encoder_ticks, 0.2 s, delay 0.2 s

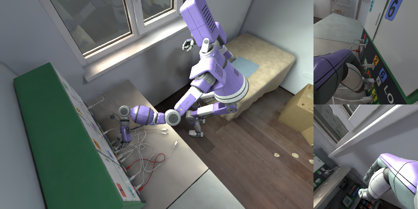R joints -9 16 62 136 111 -74 21, 278 -281 127, 22 91 -36, 97 -24 0, 13, tips 15 27 124, 15 66 125, 6 44 74, -10 41 66. L joints 75 55 -20 69 -4 -102 145, 501 688 122, 41 64 -65, 85 -52 3, 2, tips 15 -35 125, 16 -57 126, 7 -45 65, -10 -43 57. Torso joints 342. Base. Camera 135 865 1006, 22 -50 -84, -95 -29 -7
1950,2228,2751,3598,3309,1202,2286,13,15,27,124,15,66,125,6,44,74,-10,41,66,2899,2677,1818,2829,2007,885,3698,2,15,-35,125,16,-57,126,7,-45,65,-10,-43,57,342,0,0,2048

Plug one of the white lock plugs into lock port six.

1950,2228,2751,3598,3309,1202,2286,12,15,27,124,15,67,125,6,43,74,-10,41,66,2910,2673,1815,2809,2003,899,3694,0,16,-44,122,17,-47,123,7,-45,65,-10,-43,57,342,0,0,2048
